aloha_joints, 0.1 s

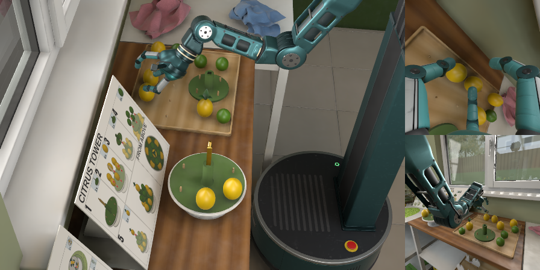R joints -1 21 92 23 -78 69, 653 14 117, 70 -26 -66, 0 -93 37, 64, tips 0 -41 152, 35 20 152, -35 20 152. Torso joints 658. Base. Camera 504 1354 1320, -1 -68 -74, -100 -2 4
[-0.022, 0.371, 1.598, 0.405, -1.357, 1.209, 0.43, 0.000, -0.041, 0.152, 0.035, 0.020, 0.152, -0.035, 0.020, 0.152, 0.658, 0.000, 0.000, 0.000]

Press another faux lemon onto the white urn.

[-0.004, 0.374, 1.530, 0.400, -1.281, 1.190, 0.44, 0.000, -0.041, 0.152, 0.035, 0.020, 0.152, -0.035, 0.021, 0.152, 0.658, 0.000, 0.000, 0.000]
